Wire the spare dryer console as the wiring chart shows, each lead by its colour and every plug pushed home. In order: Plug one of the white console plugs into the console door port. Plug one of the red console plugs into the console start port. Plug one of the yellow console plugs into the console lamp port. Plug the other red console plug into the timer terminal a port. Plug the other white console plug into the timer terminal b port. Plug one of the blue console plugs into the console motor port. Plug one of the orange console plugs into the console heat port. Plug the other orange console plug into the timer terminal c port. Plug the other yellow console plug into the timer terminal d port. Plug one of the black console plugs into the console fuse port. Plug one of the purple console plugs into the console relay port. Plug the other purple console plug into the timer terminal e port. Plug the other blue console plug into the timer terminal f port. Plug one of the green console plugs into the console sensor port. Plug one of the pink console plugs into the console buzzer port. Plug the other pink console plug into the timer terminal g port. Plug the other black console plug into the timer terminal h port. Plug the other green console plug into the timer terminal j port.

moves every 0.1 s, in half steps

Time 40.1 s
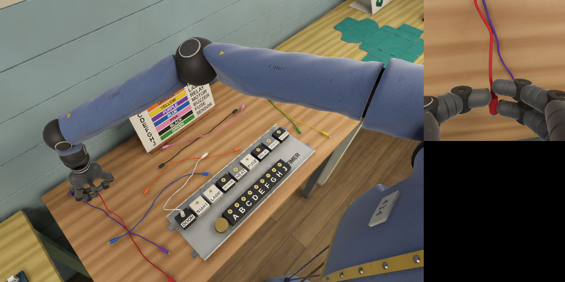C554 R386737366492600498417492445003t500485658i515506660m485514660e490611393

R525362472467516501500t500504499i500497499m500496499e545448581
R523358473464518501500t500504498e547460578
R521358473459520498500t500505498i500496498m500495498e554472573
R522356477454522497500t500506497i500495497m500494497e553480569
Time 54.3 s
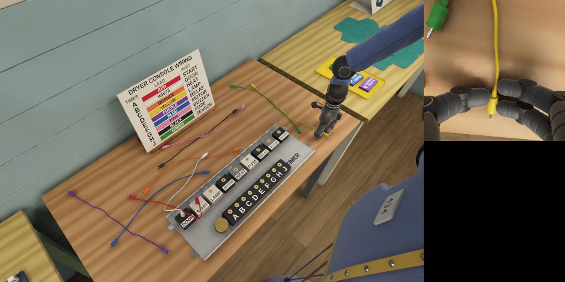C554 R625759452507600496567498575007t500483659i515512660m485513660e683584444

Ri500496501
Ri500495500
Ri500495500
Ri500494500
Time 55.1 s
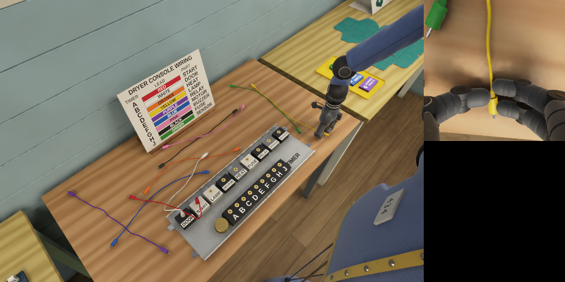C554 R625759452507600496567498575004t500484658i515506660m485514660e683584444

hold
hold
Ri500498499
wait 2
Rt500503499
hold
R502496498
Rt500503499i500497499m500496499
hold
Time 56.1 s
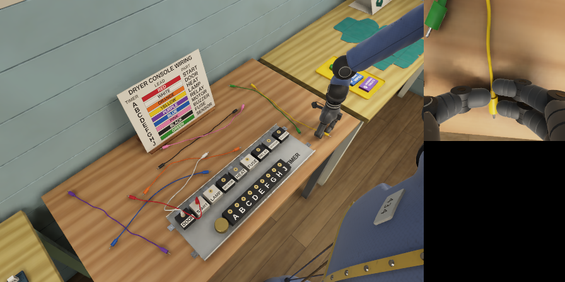C554 R625759452507600496567498575003t500484658i515506660m485514660e683584444

Rt500504498m500496498
Rm500496498
Ri500497498
R502484498
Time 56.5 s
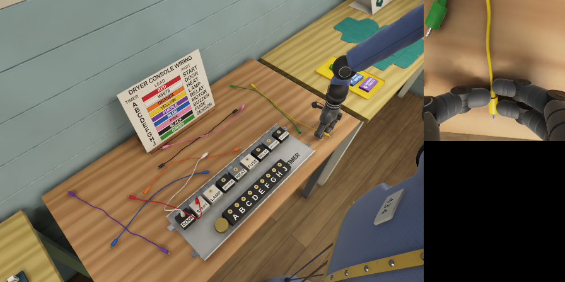C554 R625759452507600496567498575003t500484658i515506660m485513661e683584444

R502468498t500505498
R502446498500502500500m500495498
R502426500500508500500e530466478
R492410500494522499500i500496498
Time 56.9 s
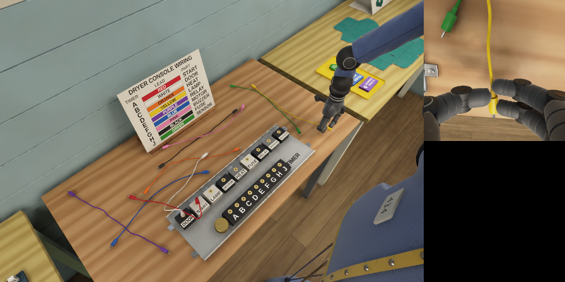C554 R625746452507600496570498572003t500484659i515506660m485513661e687578440

R478402502488538500500t500506497m500494497
R451422502484552499500i500495498
R420454500481560496500
R403484495478566492500
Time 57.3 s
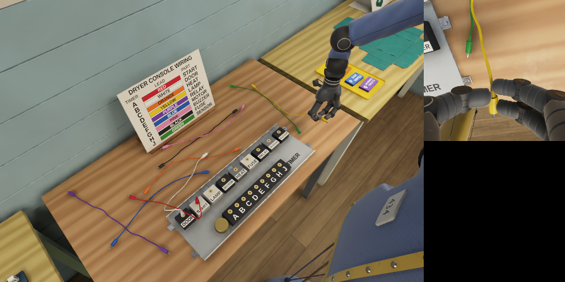C554 R612733452504598482592504540002t500485659i515505660m485513661e689576439

R400502492478572490500
R408508488477572486500
R413506483474572483500
R420504478474570481500
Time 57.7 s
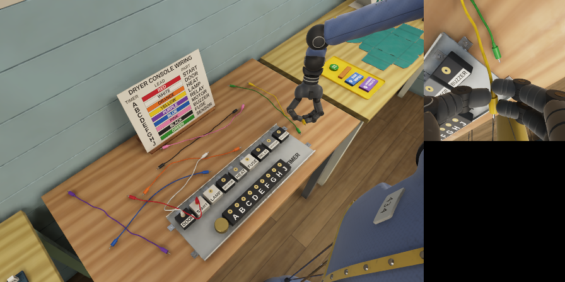C554 R593734449500593464599495487002t500485659i515505660m485513661e678589447

R424504477473570479500
R428502476474568475500
R427502472472566471500
R425500471471564467500
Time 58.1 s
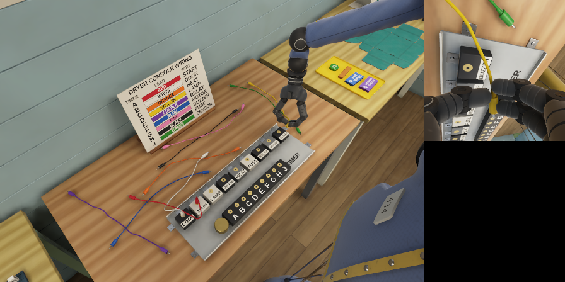C554 R577735444495585447578470445002t500485659i515505660m485513661e667599452

R424496469470562465500
R424492467470560463500e438544519
R421490465470558461500
R417486466469556457500
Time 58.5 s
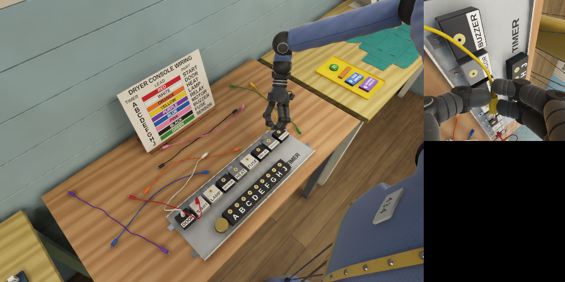C554 R560734437491573432536439429002t500485659i515505660m485513661e654609456

R417486466468554453500
R414484467468552452500
R410482467465550450500
R407480464465546448500e418548507
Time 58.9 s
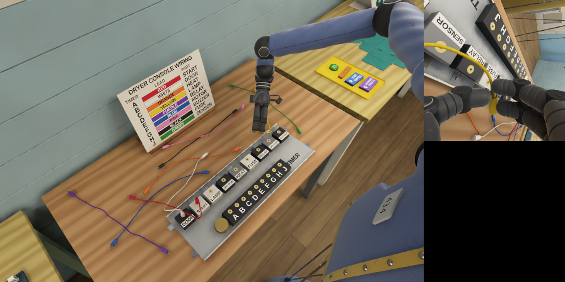C554 R541730430488559420484419443002t500485659i515505660m485513661e640620458

R406478458464542446500e415534505
R409476443466540446500e422528508
R416476429466538444500e441534500
R426478415463534440500e457548488
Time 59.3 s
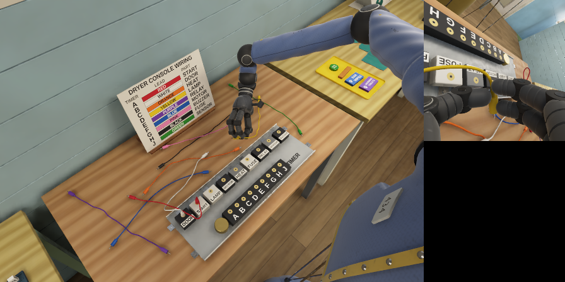C554 R522725418485543411438425475002t500485659i515505660m485513661e626626458

R436480407463532438500e470560484
R440482398463528438500e476566480
R440484396463526438500
R437488392463522438500
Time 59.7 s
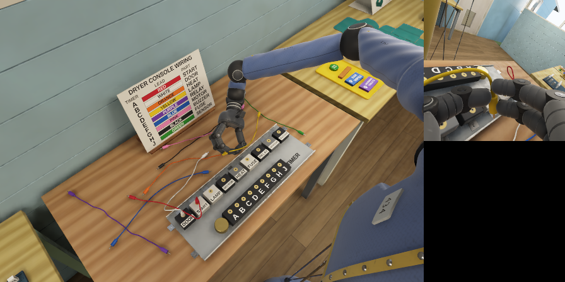C554 R508722396483525405409460506002t500485659i515505660m485513661e620640455

R435492393463518440500
R438508396466514446500
R444532405472510453500
R461554428479508466500
